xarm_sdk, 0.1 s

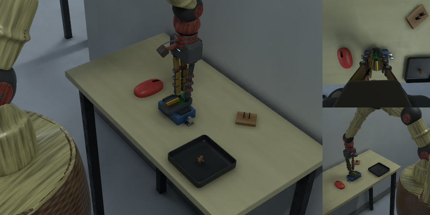R 646 -90 81, 0 0 -100, -35 -94 0, 20. Camera -457 -736 1063, 64 42 -64, 55 -83 0
arm.set_servo_cartesian([645.5, -90.0, 80.7, -179.8, 0.0, -20.2])
arm.set_gripper_position(129)

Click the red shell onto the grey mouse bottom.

arm.set_servo_cartesian([645.9, -87.1, 97.0, -179.8, -0.1, -20.3])
